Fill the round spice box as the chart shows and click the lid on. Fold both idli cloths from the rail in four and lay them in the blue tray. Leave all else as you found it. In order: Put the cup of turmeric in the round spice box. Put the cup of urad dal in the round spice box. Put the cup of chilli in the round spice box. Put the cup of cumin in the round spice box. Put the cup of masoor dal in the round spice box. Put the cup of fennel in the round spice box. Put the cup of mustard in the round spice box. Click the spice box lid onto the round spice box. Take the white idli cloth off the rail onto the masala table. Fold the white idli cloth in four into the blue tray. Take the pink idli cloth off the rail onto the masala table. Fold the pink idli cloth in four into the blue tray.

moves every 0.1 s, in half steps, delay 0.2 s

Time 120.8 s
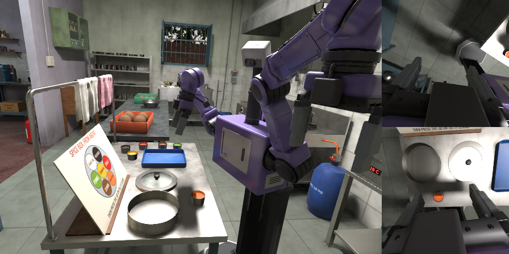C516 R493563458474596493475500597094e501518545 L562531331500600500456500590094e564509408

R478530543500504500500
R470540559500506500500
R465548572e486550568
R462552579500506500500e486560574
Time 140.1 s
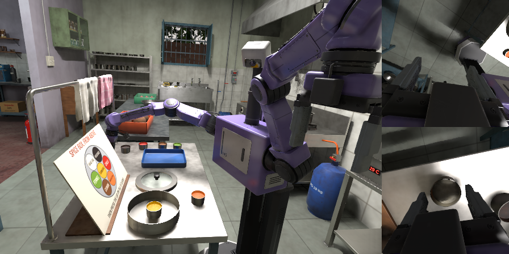C516 R393633534485599498490500600079e480559556 L562531331500600500456500590094e565509408

hold
R500500500
hold
R500500500500500500497
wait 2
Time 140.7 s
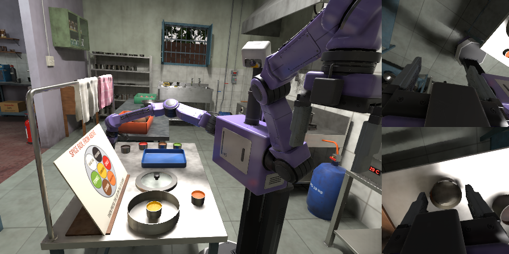C516 R392634534485599499490500600079e480560556 L562531331500600500456500590094e565509408

R500500500500500500497
hold
R500500500500500500497
hold
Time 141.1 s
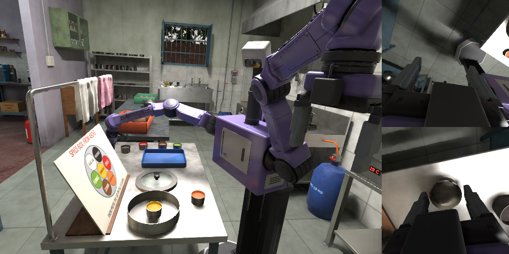C516 R392634534485599499490500600073e480560556 L562531331500600500456500590094e565509408

R500500500500500500497
hold
R500500500500500500497
hold
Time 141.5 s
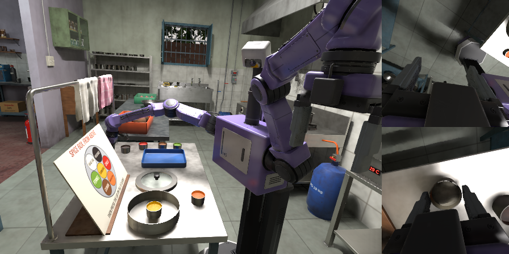C516 R392634534485599499490500600067e480560556 L562531331500600500456500590094e565509408

R500498500500500500497
hold
R500498500500500500497
hold
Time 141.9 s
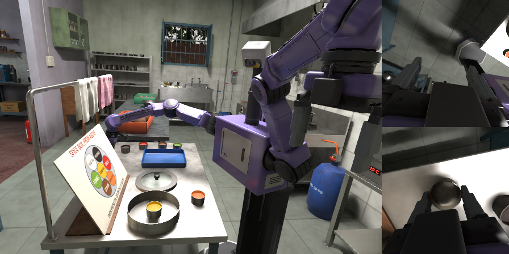C516 R392634534485599499490500600062e480560555 L562531331500600500456500590094e565509408

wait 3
R504488499
R508478500
R515466501500498500500
R523462502
R537462501
R551464502e537490556
